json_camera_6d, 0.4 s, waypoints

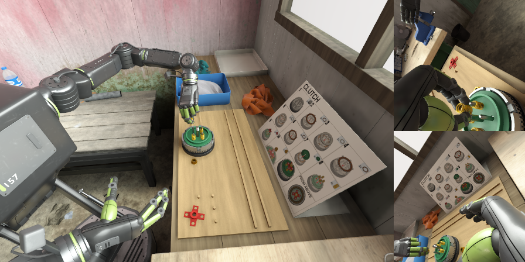R -132 129 453, 14 -60 79, 97 25 2, 96, tips 15 -12 123, 21 106 124, 4 106 125, -13 107 122, -28 104 102. L -24 -48 819, 25 81 53, 28 -59 76, 8, tips 15 -34 124, 24 -57 126, 6 -57 125, -10 -41 58, -22 -41 53. Base. Camera 1477, -4 -73 -69
{"right": {"position": [-0.132, 0.129, 0.453], "rotation": [0.216, -0.761, -0.612, 0.967, 0.255, 0.025], "gripper": 0.096, "thumb": [0.015, -0.012, 0.123], "index": [0.021, 0.106, 0.124], "middle": [0.004, 0.106, 0.125], "ring": [-0.013, 0.107, 0.122], "little": [-0.028, 0.104, 0.102]}, "left": {"position": [-0.024, -0.048, 0.819], "rotation": [-0.926, 0.037, 0.377, 0.284, -0.589, 0.757], "gripper": 0.008, "thumb": [0.015, -0.034, 0.124], "index": [0.024, -0.057, 0.126], "middle": [0.006, -0.057, 0.125], "ring": [-0.010, -0.041, 0.058], "little": [-0.022, -0.041, 0.053]}, "base": [0.000, 0.000, 0.000]}

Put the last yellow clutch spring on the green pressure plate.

{"right": {"position": [-0.132, 0.130, 0.453], "rotation": [0.215, -0.761, -0.613, 0.967, 0.254, 0.025], "gripper": 0.096, "thumb": [0.015, -0.012, 0.123], "index": [0.021, 0.106, 0.124], "middle": [0.004, 0.106, 0.125], "ring": [-0.013, 0.107, 0.122], "little": [-0.028, 0.104, 0.102]}, "left": {"position": [-0.020, -0.042, 0.837], "rotation": [-0.912, -0.003, 0.410, 0.333, -0.587, 0.738], "gripper": 0.000, "thumb": [0.015, -0.041, 0.122], "index": [0.023, -0.053, 0.124], "middle": [0.006, -0.054, 0.124], "ring": [-0.010, -0.041, 0.057], "little": [-0.021, -0.041, 0.053]}, "base": [0.000, 0.000, 0.000]}
